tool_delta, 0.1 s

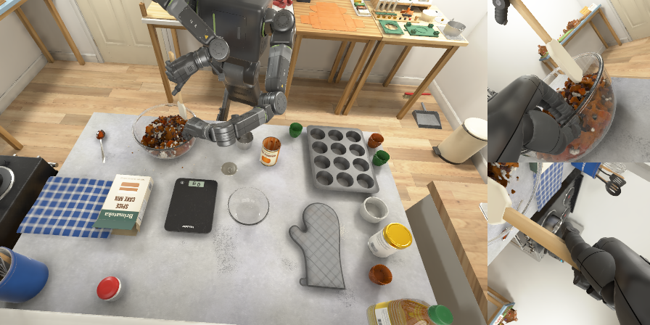R -266 555 786, -86 29 42, -39 17 -91, 0, tips 64 98 76, 23 44 59, 6 45 53, -12 42 47, -28 38 44. L -174 762 673, -34 91 24, 74 42 -53, 0, tips 17 -40 124, 20 -54 125, 6 -50 126, -12 -47 122, -27 -52 109. Base. Camera 865, 3 82 57, 100 -4 0

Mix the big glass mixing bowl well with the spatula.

R546506513502503495500t500498503i501501498m500502500r500502500l500501499 L499498500500500500500t496465481i499521490m499511494r500503499l500501500 B500500500
